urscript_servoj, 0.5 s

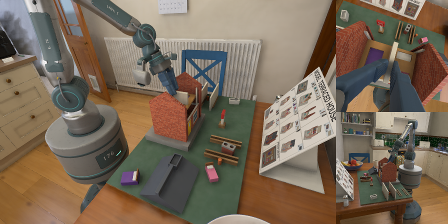R joints -46 0 132 -32 32 -118, 374 261 973, 43 5 -90, 15 -99 1, 11. Torso joints 87. Base. Camera 774 -278 1341, -52 63 -57, 81 58 -9
servoj([-0.8080, -0.0047, 2.3094, -0.5514, 0.5512, -2.0539])
rq_move(224)
set_torso([0.087])
set_base([0.000, 0.000, 0.0000])

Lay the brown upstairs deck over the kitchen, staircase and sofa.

servoj([-0.8075, 0.0553, 2.3548, -0.6581, 0.4638, -1.9332])
rq_move(238)
